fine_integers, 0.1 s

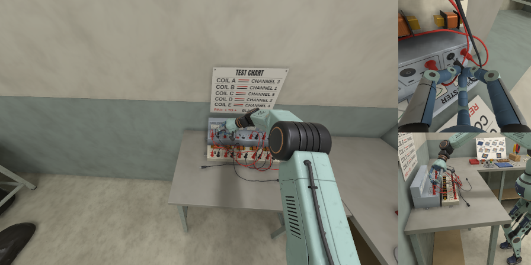R 722 122 135, 38 61 -70, 33 62 72, 5, tips 0 -17 147, 7 -1 142, -8 -1 142. Base. Camera 56 215 691, 75 5 -66, 6 -100 0
72196,12222,13505,6806,26113,10870,467,0,-1668,14710,664,-57,14202,-763,-68,14239,0,0,0

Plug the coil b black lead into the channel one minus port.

71989,12113,12873,6675,25708,11016,636,0,-1464,14616,-869,-393,13230,835,-355,13239,-7,-2,0
